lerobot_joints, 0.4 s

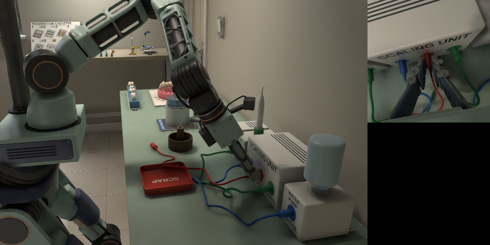R joints 164 -57 110 118 103 64 -108, 522 -256 56, 54 0 -84, 1 -100 1, 14. Torso joints 357. Base. Camera 222 -914 450, 18 92 -35, 98 -20 0
{"j1.pos": 164.0, "j2.pos": -57.3, "j3.pos": 109.9, "j4.pos": 117.9, "j5.pos": 103.5, "j6.pos": 64.4, "j7.pos": -107.8, "grip.pos": 10, "t1.pos": 357.3, "forward.pos": 0.0, "left.pos": 0.0, "turn_left.pos": 0.0}

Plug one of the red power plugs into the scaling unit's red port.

{"j1.pos": 163.9, "j2.pos": -57.2, "j3.pos": 109.7, "j4.pos": 118.2, "j5.pos": 103.3, "j6.pos": 64.4, "j7.pos": -108.0, "grip.pos": 26, "t1.pos": 357.3, "forward.pos": -0.1, "left.pos": 0.0, "turn_left.pos": 0.0}
